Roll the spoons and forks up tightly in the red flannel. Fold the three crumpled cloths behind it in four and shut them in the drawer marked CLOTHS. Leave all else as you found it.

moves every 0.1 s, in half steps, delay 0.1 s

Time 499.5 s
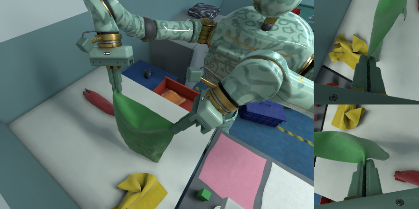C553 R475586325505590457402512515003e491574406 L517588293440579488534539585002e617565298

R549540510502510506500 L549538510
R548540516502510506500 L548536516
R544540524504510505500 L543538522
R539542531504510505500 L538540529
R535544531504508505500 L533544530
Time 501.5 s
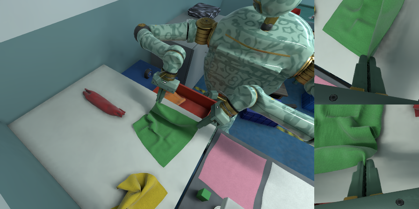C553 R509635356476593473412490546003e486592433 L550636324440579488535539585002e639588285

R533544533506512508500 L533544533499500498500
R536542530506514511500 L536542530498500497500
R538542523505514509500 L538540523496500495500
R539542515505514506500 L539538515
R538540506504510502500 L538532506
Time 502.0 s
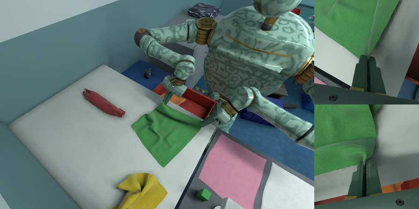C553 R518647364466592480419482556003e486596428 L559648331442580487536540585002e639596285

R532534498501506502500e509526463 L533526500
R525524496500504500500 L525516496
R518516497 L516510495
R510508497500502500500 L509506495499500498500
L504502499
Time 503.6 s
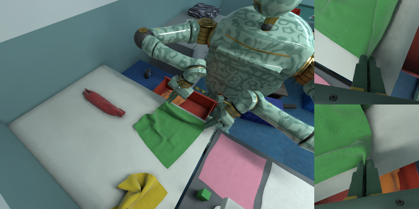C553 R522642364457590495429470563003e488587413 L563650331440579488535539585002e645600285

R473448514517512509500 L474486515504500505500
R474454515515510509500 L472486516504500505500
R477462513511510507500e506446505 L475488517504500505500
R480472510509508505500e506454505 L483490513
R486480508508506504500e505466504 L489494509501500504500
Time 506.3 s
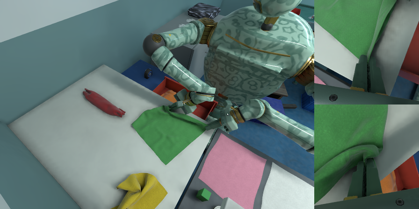C553 R526654360446582521443446562003e500581388 L566652330430571496530535589002e658606285

hold
hold
R500500500500500500510
R500500500500500500505
hold
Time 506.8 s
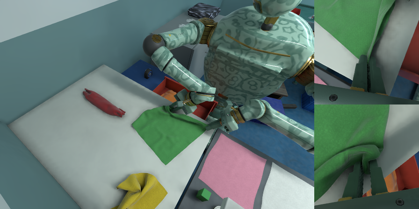C553 R526654360447582521442447562013e500582388 L566652330429571496530535589002e658606285

hold
R501498502500500500511
R503496500
R504490499499498498506e498502504
R515468496494494492500e491490515
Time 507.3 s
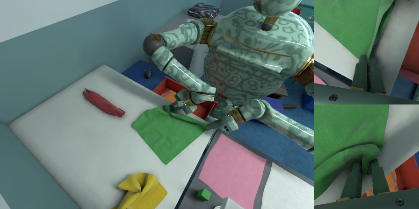C553 R526654360447582521442447562023e500582388 L566652330429571496530535589002e658606285

R524446494488488484506e484476525
R519444495484484479500e473482544
R507454499483482478505e465500560
R496464505483482478500e462514572
R492470509486480478504e463524579
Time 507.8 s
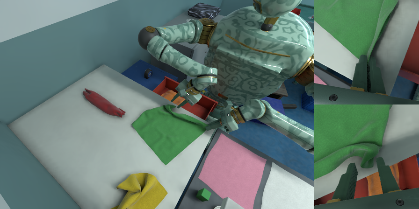C553 R530642359459591504427465559033e495579397 L566652330429571496530535589002e658606285

R486474511486480478500
R479480516484480479500
R473486521485482481500
R472492522488486484503
R475496520491490489500
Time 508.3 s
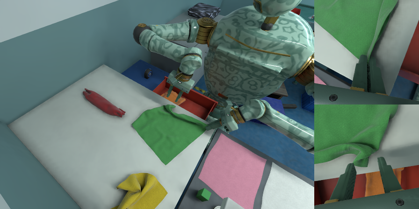C553 R524636363478596485413488548040e487587421 L566652330429571496530535589002e658606285

R481498515494492492500
R489498509
hold
hold
hold
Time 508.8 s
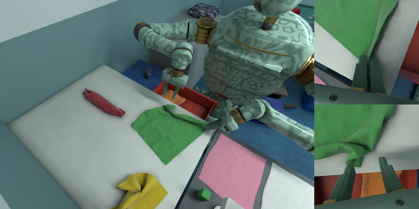C553 R521636365484597481411494545040e486590433 L566652330429571496530535589002e658606285

R501500502 L500500500
hold
R501502502e504502502 Le504496505
Re506498505 L501500502e505490509
Re508492507 L501500502e507486512
Re509490508 Le508486514
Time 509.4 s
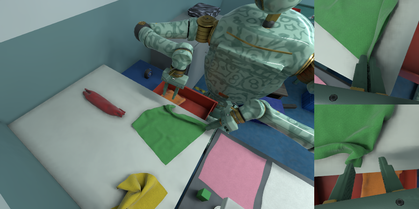C553 R521636365483597481411493545040e486590434 L566652330429571496530535589002e659605286

Re510488510 Le509482515
Re510486510 Le508480517
Re513484510 L501500502e508478517
Re513484510 Le508476519
Re514482512 L500500500e508474519
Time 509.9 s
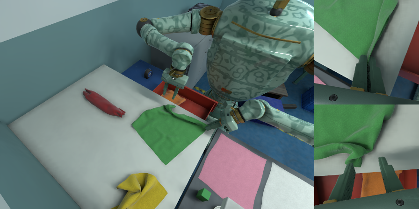C553 R521636365483597481411493545040e489586436 L566653330429571496530535589002e661600290

R501500502500498500500e514480512 Le508476519
Re513478510 Le506476521
Re515478509 Le505474519
Re515478509 L500498500e503474520
R500498503e515478509 Le503474520
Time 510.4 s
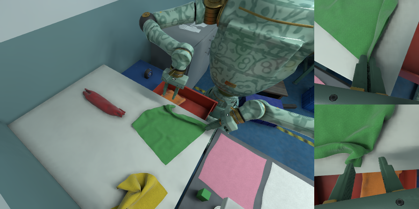C553 R521636365484597481410493544040e493581438 L566653330429571496530535589002e662593295

Re513478507 Le502476519
Re512482506 L501498502e502480516
R500498500e509484505 Le500482513
Re508486504 Le500486510
Re505488504 Le501488507
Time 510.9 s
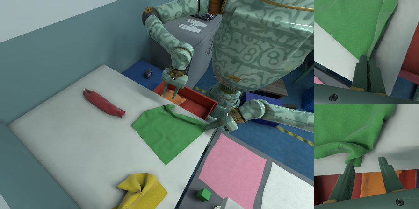C553 R521636365484597481410493544040e496576440 L566653330430571496530535589002e663587299

R501496502 L500496500
L500496500
hold
hold
hold
R504498505500490500500
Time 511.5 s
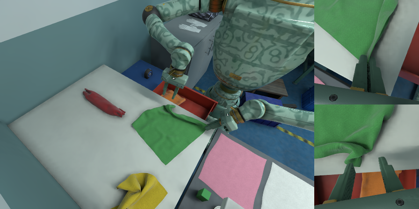C553 R521636365484597481410494544040e497574440 L566652330430571496530535589002e663585300

R507498509500478500504
R511500514500464500500
R514500515500456500500
R514500515501452502500
R514500515501452502505
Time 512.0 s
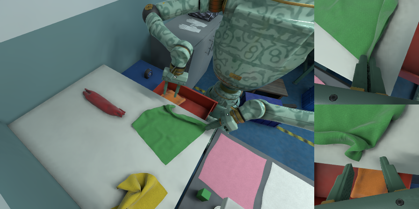C553 R523636368488597478403493522044e496574445 L566652330430571496530535589002e663585300

R512500516500452503500
R514500515500452503503
R513502513501452504500
R513502510499452506500
R512504509498452507500
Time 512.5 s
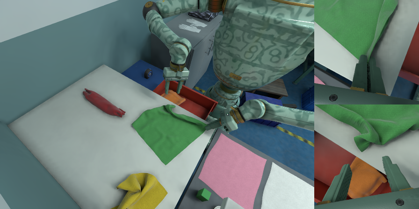C553 R526636371496597475403490478052e497573450 L566652330430571496530535589002e663585300

R512506509496454508505
R511508507496454511500
R511508504494454512500
R511510501491456515500
R510516500486458518503
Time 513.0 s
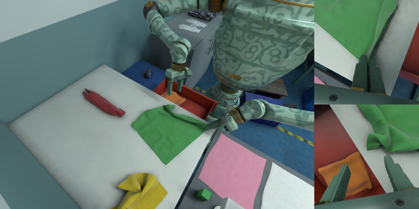C553 R529638373499595470423480440057e497573454 L566652330430571496530535589002e663585300

R509524495479464522500
R509534493474472522500
R503546485472484522500
R497554480475496520500
R495548481478500514500e517534499
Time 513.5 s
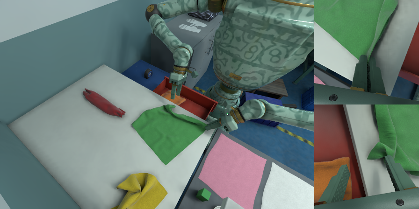C553 R531646371492587452449455427060e500579458 L566652330430571496530535589002e663585300

R495536486485502509500
R497520492491502505500
hold
hold
hold
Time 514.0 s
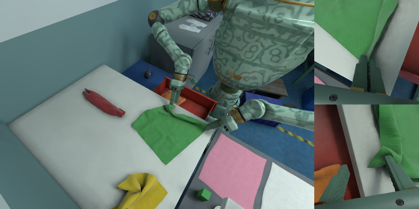C553 R530654368485580442452443433060e503585458 L566652330430571496530535589002e663585300

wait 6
R498508497501502502500
R495518494502502503500
R496522495
R497522500501502502500
R500522500500502503500
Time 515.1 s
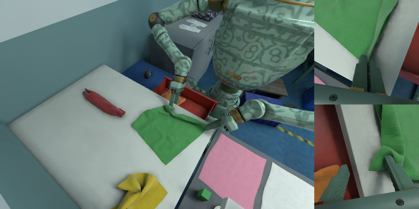C553 R529657367483581443452443433060e503587457 L566652330430571496530535589002e663585300

R500520500
R500514500501500502500
hold
L500500500
hold
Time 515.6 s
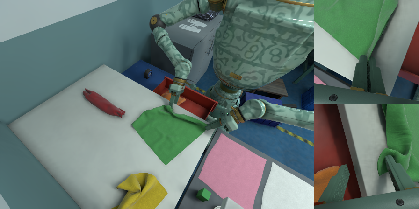C553 R529661367481580443453441434061e505589456 L566652330430571496530535589002e663585300

R500508503
R495506509
R489504516
R483504523
R476504528502502499497
R476504531
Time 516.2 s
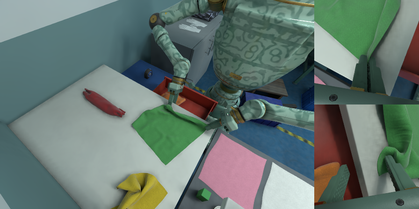C553 R527661369481580443453442434061e504587459 L566652330430571496530535589002e663585300

R476504531500500500496
R478504527
R480502523500500500500
R485504519500502500500
R488504514500502500500
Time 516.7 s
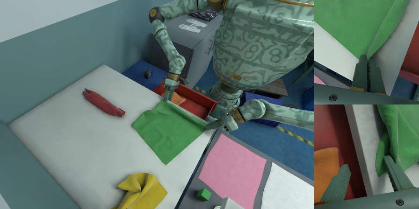C553 R521661376481579442454440434058e503583465 L566652330430571496530535589002e663585300

R495504509
hold
hold
hold
R498504504497498500495
R499504506492496499500
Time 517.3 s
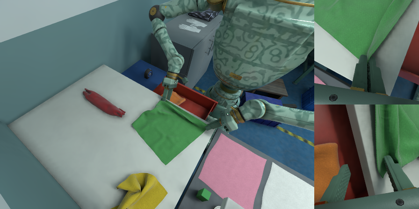C553 R520661377480578441454439435058e504582467 L566652330430571496530535589002e663585300

R502502509486494498494
R503502510482492499500
R505502509480490500494
R505500509480490503500
R503500508482492503494 L502500499500498500500
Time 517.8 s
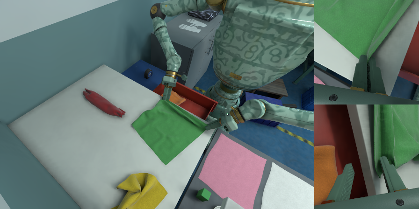C553 R520660378483568429459430442044e505581473 L566652330430571497530535589002e663585300

R502498506485494504500
R502500506490496503494
R502500506492498503500 L500498500
R502502506496500501497
hold
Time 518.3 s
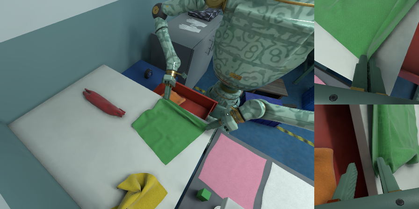C553 R521659379485558420464421449034e508582477 L566652330430571496530535589002e663585301

R500504503502500499500
hold
hold
R498500504
R495498504502500499504
R493496501
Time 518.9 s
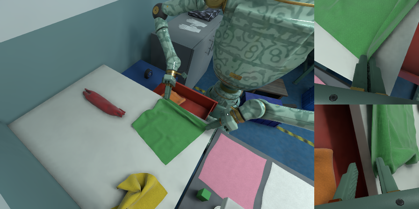C553 R521659380485557419465421450031e508582477 L566652330430571496530535589002e663585301

R492498496
R494502495
R496506495500502500495
R500506500
R504504505498500501494
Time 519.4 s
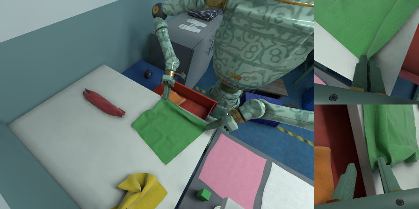C553 R519659379485558420464421450036e508582477 L566652330430571496530535589002e663585301

R505504509498500501495
R506502511500500500494
R506502511
R506502508
R504502505
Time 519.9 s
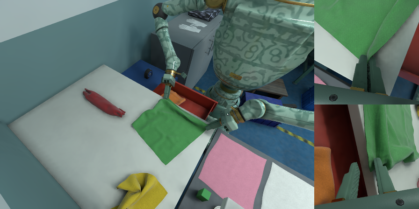C553 R520659380484556419465420452026e508582478 L566652330430571496530535589002e663585301

hold
hold
R501500502501502502500
R501496502502504503504
R502494496505508504500
R502496493506510505504
